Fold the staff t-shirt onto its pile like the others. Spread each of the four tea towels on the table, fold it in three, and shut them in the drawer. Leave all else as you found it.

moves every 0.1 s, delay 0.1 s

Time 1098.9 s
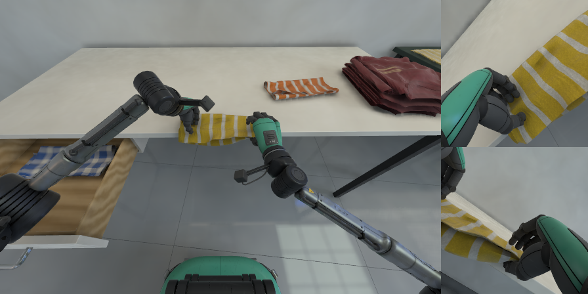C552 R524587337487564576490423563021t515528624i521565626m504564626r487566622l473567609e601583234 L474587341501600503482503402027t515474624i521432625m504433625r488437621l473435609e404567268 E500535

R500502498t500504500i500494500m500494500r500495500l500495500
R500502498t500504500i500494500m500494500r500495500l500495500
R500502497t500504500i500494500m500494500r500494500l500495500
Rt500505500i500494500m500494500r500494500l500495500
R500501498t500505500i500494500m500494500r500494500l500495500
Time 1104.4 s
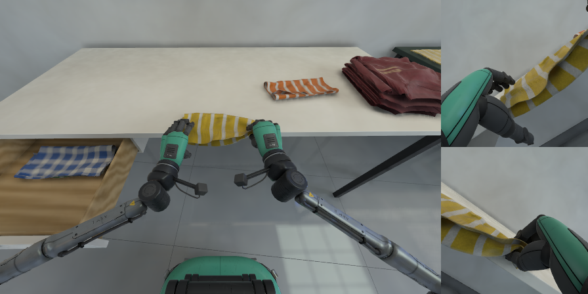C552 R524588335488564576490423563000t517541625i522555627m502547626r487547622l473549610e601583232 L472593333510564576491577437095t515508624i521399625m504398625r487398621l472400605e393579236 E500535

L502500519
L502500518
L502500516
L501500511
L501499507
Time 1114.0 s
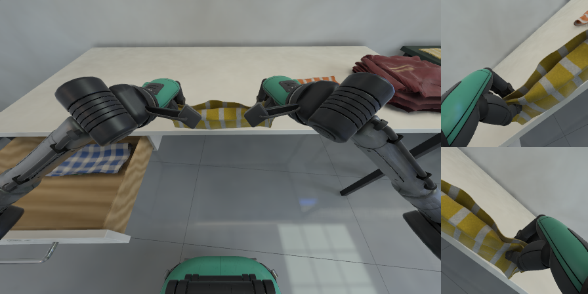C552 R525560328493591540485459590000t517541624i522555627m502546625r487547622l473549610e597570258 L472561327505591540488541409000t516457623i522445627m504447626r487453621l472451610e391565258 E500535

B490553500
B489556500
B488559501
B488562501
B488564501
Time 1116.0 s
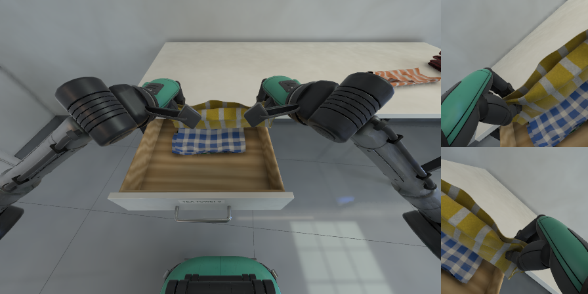C552 R525560328493591540485459590000t517541624i522555627m502546625r487547622l473549610e599570258 L472561327505591540488541410000t516457623i522445627m504447626r487453621l472451610e393565259 E500535

B496523500
B497517500
B498510500
hold
hold
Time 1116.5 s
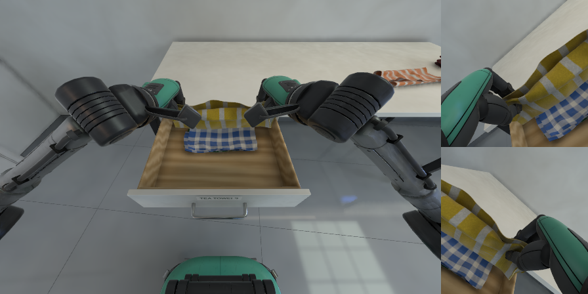C552 R525560328494591540485459590000t517541624i522555627m502546625r487547622l473549610e601570259 L472561327505591540488541410000t516457623i522445627m504447626r487453621l472451610e394565259 E500535

hold
hold
hold
R499502500 L499502500
R500506500 L500506500
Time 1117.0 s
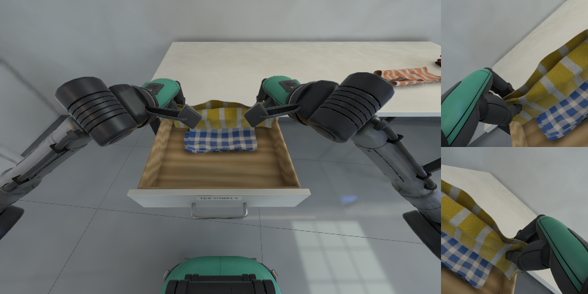C552 R525560328493591540485459590000t517541624i522555627m502546625r487547622l473549610e600570258 L472561327505591540488541409000t516457623i522445627m504447626r487453621l472451610e394565259 E500535

R500513501 L500513501
R500519501499501500500 L500519502499500500500
R500525502 L499524502
R500528502499501500500 L499527502499499500500
R500529502 L499529502
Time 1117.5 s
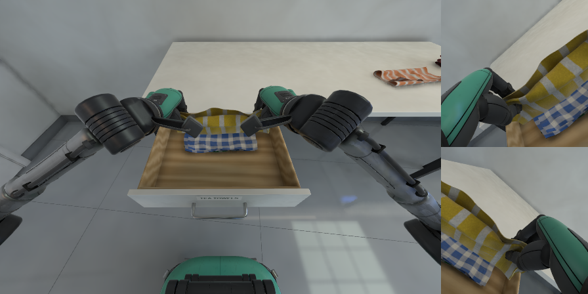C552 R525568328494592539486460591000t517541624i522555627m502546625r487547622l473549610e601573255 L472568328505592540488540409000t516457623i522445627m504447626r487453621l472451610e393568256 E500535

R500529502500501500500 L499529503
R500529502499501500500 L499528503499500500500
R500528502498501500500 L500529503
R500529502e502503492 L500529502498500500500e499504493
R500528503498500500500 L500528502498500500500e499503494
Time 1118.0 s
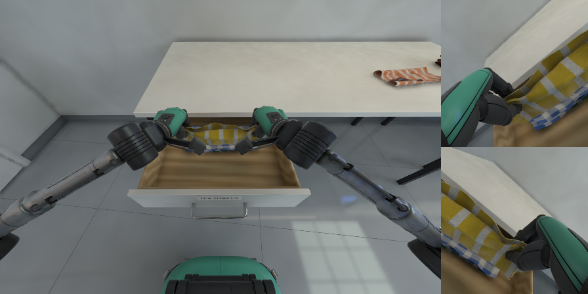C552 R525583330494592538487462592000t517541624i522555627m502546625r487547622l473549610e601576249 L471583329505592538489538408000t516457623i522445627m504447626r487453621l472451610e392571250 E500535

R501526502498500499500 L499525502e500504495
R501522502 L500522502498500500500e502505495
R500516501499500500500 L500517501e502504497
R500509501 L500509501e501501498
L500505500
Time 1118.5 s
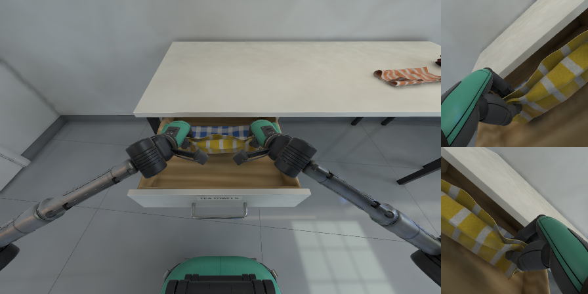C552 R525595330495593535487464592000t517541624i522555627m502546625r487547622l473549610e602578246 L471595330505594535489535407000t516457623i522445627m504447626r487453621l472451610e393574247 E500535

hold
hold
hold
R500501501 L499501500
R500504502499500500500 L499503501499500500500
R500507503498500500500 L500507503498500501500
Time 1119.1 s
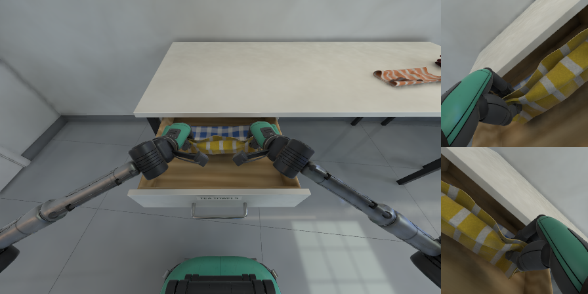C552 R525597331495594535487465593000t517541624i522555627m502546625r487547622l473549610e602578246 L471597330505594535489535407000t516457623i522445627m504447626r487453621l472451610e393574247 E500535

R500510504498500499500 L500510504498500501500
R501512504498500499500 L500513504498500500500
R500513502497500500500 L500513502497500500500
R500513501496500500500 L500513501497500500500
R500513499496500499500 L500512499496500501500
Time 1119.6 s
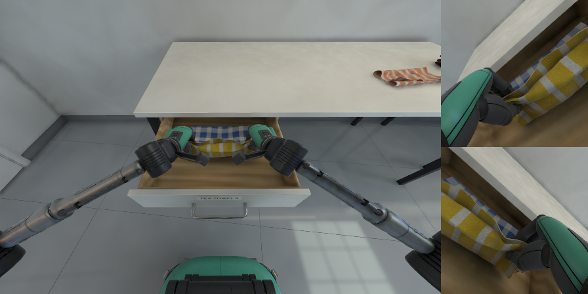C552 R525603332495595531486469594000t517541624i522555627m502546625r487547622l473549610e600579246 L471603332504595531488531406000t516457623i522445627m504447626r487453621l472451610e394575248 E500535

R500511495496500499500 L500512495495500501500
R500510490495500499500 L500510491495500501500
R500508488495500499500 L500507487495500501500
R501506487495500499500 L500505486495500501500
R501504486495500499500 L500503486495500500500
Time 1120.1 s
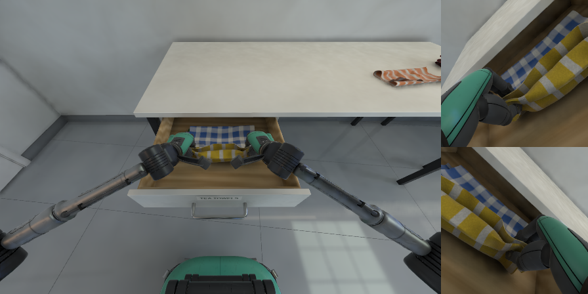C552 R525609328497598522486478596000t517541624i522555627m502546625r487547622l473549610e600580245 L472609327503598522488522403000t516457623i522445627m504447626r487453621l472451610e395576247 E500535

R500502485495500500500 L499503486495500500500
R500501485496501500500 L499502485496500501500
R501501485496501499500 L500501485496500501500e496497499
R501501485496500499500 L500501485496500501500
R501501485496500499500 L500500486496500500500
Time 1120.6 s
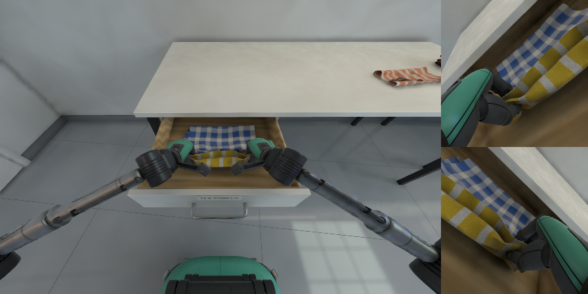C552 R525610320498599515486485598000t517541624i522555627m502546625r487547622l473549610e601580243 L471610319502599515488515402000t516457623i522445627m504447626r487453621l472451610e393575246 E500535

R500500487496500499500 L500500487496500500500
R500500489 L500499488497500501500
R500499492498500500500 L499500492498500501500
R501500494 L500500495
R501500497499500500500 L500499498499500500500
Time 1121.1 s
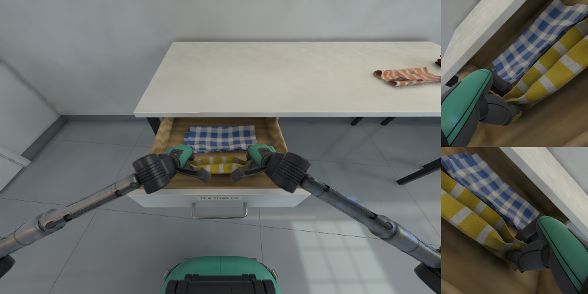C552 R525610315498599511486489598000t517541624i522555627m502546625r487547622l473549610e602580242 L471610314501599511488511401000t516457623i522445627m504447626r487453621l472451610e392575245 E500535

hold
hold
hold
R500500500 L500501500501500500500
R500502500501500500500 L500502500
R500504500503500500500 L499505499503500500500
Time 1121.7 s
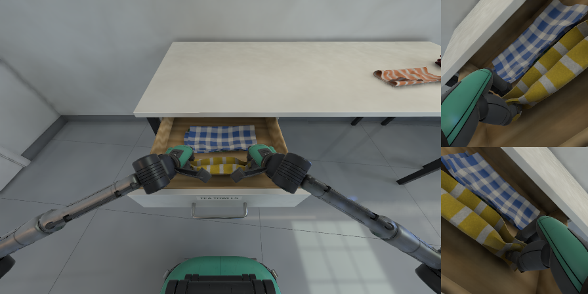C552 R525610314498599511486489598000t517541624i522555627m502546625r487547622l473549610e602580241 L472610314501599511488511401000t516457623i522445627m504447626r487453621l472451610e392575244 E500535

R500507500504500500500 L499506500504500499500
R500507501505500501500 L500507500505500499500
R501507502506500501500 L500507502506500499500
R501507502506500501500 L499507502506500499500
R500506502506500501500 L499506502506500499500
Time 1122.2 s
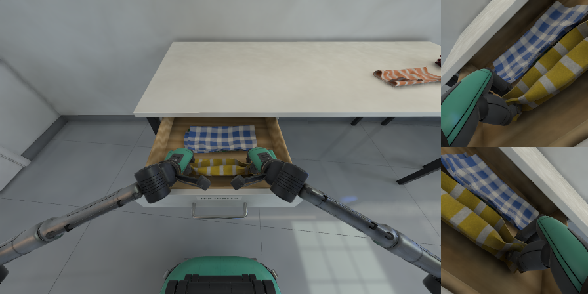C552 R525614315497598519486480597000t517541624i522555627m502546625r487547622l473549610e603580238 L472614315503598520488520403000t516457623i522445627m504447626r487453621l472451610e391576241 E500535

R500505502506500501500 L499505502506500500500
R500504503506500501500e503498496 L500505503506500500500
R500503504506500501500 L500504504506500499500
R501502505506500501500 L500504504506500499500
R500503504506500501500 L499503504505500499500m500512494
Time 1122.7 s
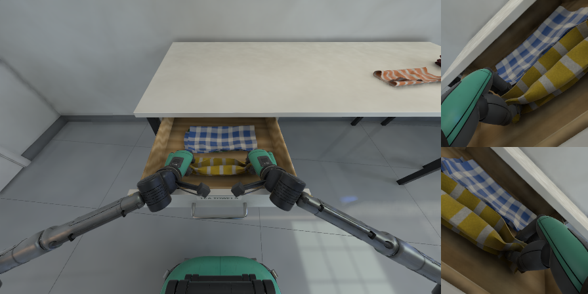C552 R525615317496596529487471595000t517541624i522555627m502546625r487547622l473549610e604580236 L471616317504596529488529405000t516457623i522445627m504447626r487453621l472451610e391576238 E500535

R500502504505500500500 L500501504505500499500
R500501503503500500500 L500501503504500500500t504471484
R501501502502500500500 L500501502i496526489
hold
Lt504470484
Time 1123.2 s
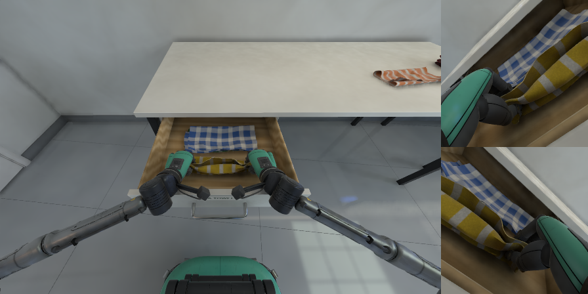C552 R525616319495594535487465593000t517541624i522555627m502546625r487547622l473549610e604580234 L472616319504594535488535407000t516457623i523445627m502450625r487453621l472451610e391577237 E500535

Ri496474488 Lm503509495
hold
hold
hold
R500498501 L499497500501500500500
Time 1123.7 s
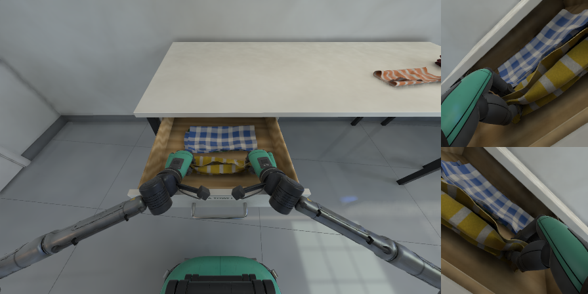C552 R525616319495594535487465593000t517541624i522555627m502546625r487547622l473549610e604580234 L471616319504594535488535407000t517457623i524445627m504449625r487453621l472451610e391577237 E500535

R500495500501500500500 L499494500
R500489500 L500490500
R500485500502500500500 L500485500501500499500
R500481501502500501500 L500480500502500499500e496494504
R500479501503500501500 L500479501503500500500e496494505
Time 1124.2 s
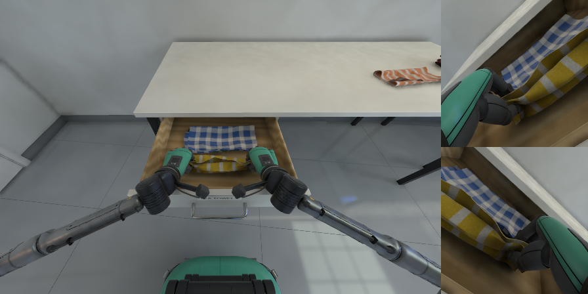C552 R525610319495593537487463592000t517541624i522555627m502546625r487547622l473549610e605580234 L471610319505593537489537408000t517457623i524445627m504449625r487453621l472451610e390576237 E500535

R500478502503500500500 L500478502504500500500
R500478503504500500500 L500478504504500499500
R500478506505500501500 L500478507505500499500
R500478510506500501500 L500479510506500499500
R500481513506500501500 L500481513506500499500
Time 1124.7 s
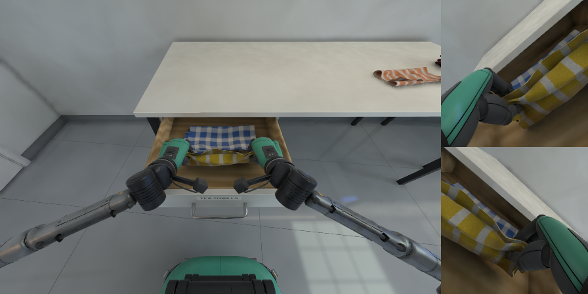C552 R525599322494590544487456589000t517541624i522555627m502546625r487547622l473549610e605578236 L471599322506590544489544411000t517457623i524445627m504449625r487453621l472451610e389574239 E500535

R500485514506500501500 L500484514506500499500
R500489515507500501500e499499506 L500490515506500499500
R500492516507500501500 L500493516507500499500
R500495517507500501500 L499495518507500500500
R500496519507500501500 L499496519507500499500
